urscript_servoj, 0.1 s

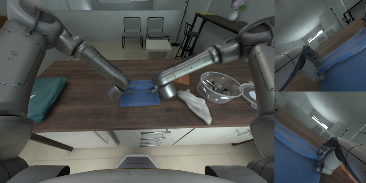R joints 97 48 -112 119 -160 69 -59, 632 -136 876, 38 1 -93, 93 3 38, 28, tips 15 29 134, 25 74 135, 6 73 135, -11 73 132. L joints 105 36 -121 117 -154 74 -45, 624 106 877, 39 1 -92, -92 -3 -39, 29, tips 15 -29 134, 25 -74 135, 6 -74 135, -11 -74 131. Torso joints 684. Base. Head 0 49. Camera 134 0 1379, 66 0 -75, 0 -100 0
servoj([1.6895, 0.8333, -1.9601, 2.0747, -2.7884, 1.2074, -1.0348]) # right
rq_move(185) # right
set_thumb([0.015, 0.029, 0.134]) # right
set_index([0.025, 0.074, 0.135]) # right
set_middle([0.006, 0.073, 0.135]) # right
set_ring([-0.011, 0.073, 0.132]) # right
servoj([1.8374, 0.6220, -2.1174, 2.0478, -2.6940, 1.2847, -0.7826]) # left
rq_move(184) # left
set_thumb([0.015, -0.029, 0.134]) # left
set_index([0.025, -0.074, 0.135]) # left
set_middle([0.006, -0.074, 0.135]) # left
set_ring([-0.011, -0.074, 0.131]) # left
set_torso([0.684])
set_base([0.000, 0.000, 0.0000])
set_head([0.0008, 0.8493])

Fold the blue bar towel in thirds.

servoj([1.6888, 0.8330, -1.9602, 2.0745, -2.7899, 1.2079, -1.0343]) # right
rq_move(212) # right
set_thumb([0.016, 0.037, 0.132]) # right
set_index([0.024, 0.071, 0.134]) # right
set_middle([0.006, 0.072, 0.134]) # right
set_ring([-0.011, 0.069, 0.132]) # right
servoj([1.8359, 0.6212, -2.1179, 2.0476, -2.6957, 1.2859, -0.7815]) # left
rq_move(176) # left
set_thumb([0.014, -0.025, 0.135]) # left
set_middle([0.006, -0.073, 0.135]) # left
set_base([0.000, 0.000, 0.0002])
set_head([0.0018, 0.8486])
